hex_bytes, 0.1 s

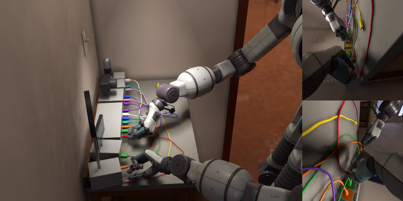R -129 1043 1238, -85 53 0, 4 5 -100, 0, tips 21 46 153, 24 70 155, 9 55 92. L -115 1045 1000, -84 53 -11, 22 14 -97, 2, tips 21 -42 153, 25 -74 156, 9 -54 93. Base. Camera 1084, -2 57 82, 100 4 0

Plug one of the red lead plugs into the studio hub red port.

8297F5819800800800FA980080080080080080080080080082D8268278217F77EFEED800800800800800800800800800800800800
